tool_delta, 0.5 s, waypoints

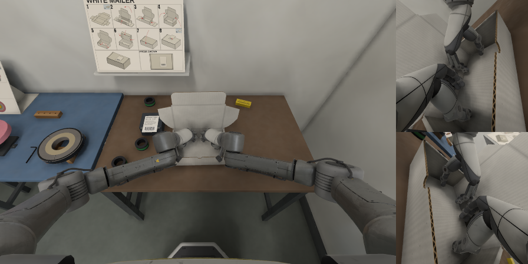R 63 754 515, 5 96 27, -74 -15 65, 59, tips 12 13 134, 24 88 135, 6 89 135, -12 89 131. L -56 752 514, -5 96 27, -75 15 -65, 59, tips 12 -13 134, 25 -88 135, 6 -89 136, -11 -89 131. Base. Head 0 52. Camera 780, 0 79 62, 100 0 0

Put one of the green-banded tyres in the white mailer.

R513486474500500500501t500500500i500500500m500500500r501500500 L513514475500500500499t500499500i500501500r500500500 B500500500 E500500
